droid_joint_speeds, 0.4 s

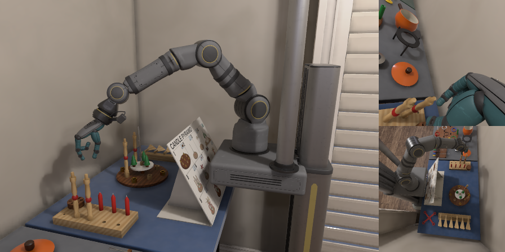R joints -34 37 -2 83 16 25 -22, 528 332 229, 0 0 -100, 75 67 0, 12, tips 13 23 105, 13 57 106, 6 37 62. Torso joints 589. Base. Camera -5 1032 537, 27 -93 -25, -96 -28 0

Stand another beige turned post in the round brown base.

[-0.06, 0.13, 0.02, -0.09, -0.03, -0.04, 0.01, 0.86, 0.000, 0.000, 0.000, 0.000, 0.000, 0.000, 0.000, 0.000, 0.000, 0.000, 0.000, 0.000, 0.000]
